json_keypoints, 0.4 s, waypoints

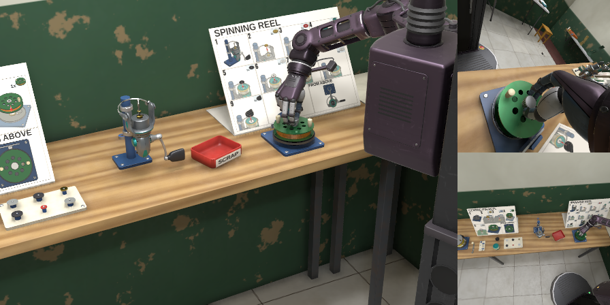R 508 -227 831, -1 0 -100, -19 98 0, 24, tips 12 20 105, 20 56 105, 6 56 105, -9 36 47, -18 35 42. Base. Camera -490 1082 1620, 60 -64 -48, -74 -68 -2
{"arm": {"points": [508.4, -227.1, 950.8, 511.9, -248.6, 830.8, 503.4, -205.5, 830.8], "thumb": [12.0, 19.7, 104.6], "index": [19.8, 55.9, 104.8], "middle": [5.7, 56.4, 104.9], "ring": [-8.9, 36.0, 46.9], "little": [-18.4, 35.4, 42.4]}, "base": [0.0, 0.0, 0.000]}

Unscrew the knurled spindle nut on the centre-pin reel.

{"arm": {"points": [506.9, -228.0, 950.1, 493.8, -246.9, 830.2, 519.8, -210.5, 830.0], "thumb": [12.6, 19.9, 104.4], "index": [18.9, 57.1, 104.8], "middle": [5.4, 58.2, 105.0], "ring": [-8.9, 36.0, 47.9], "little": [-17.9, 34.9, 42.8]}, "base": [-0.1, -0.1, 0.000]}
